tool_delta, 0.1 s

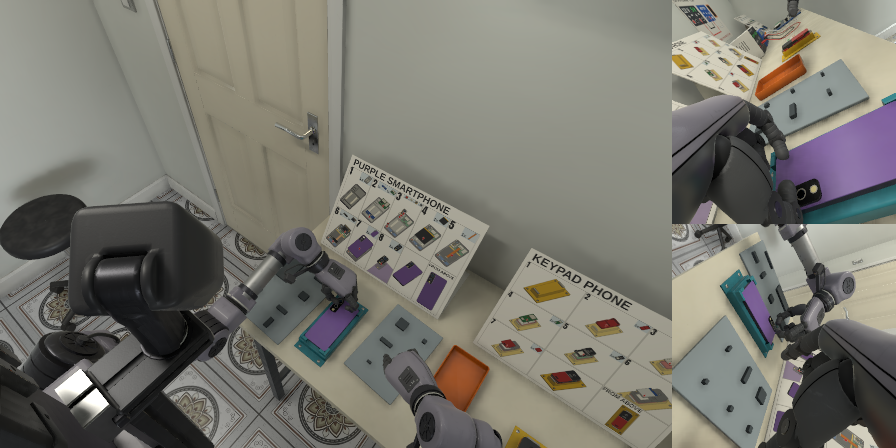R 164 879 320, 35 82 46, -72 -8 69, 72, tips 15 -13 123, 26 105 125, 5 44 74, -11 40 66, -27 38 59. L 25 981 538, 16 98 -13, -87 20 45, 10, tips 16 -29 108, 22 -64 110, 5 -44 74, -11 -40 66, -27 -37 60. Base. Camera 1021, 0 76 64, 100 -1 0

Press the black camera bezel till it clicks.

R500500500500500500499t501501500i500500500m500500500r500500500l500500500 L501500505500500500499t500500500i500500500m500500500r500500500l500500500
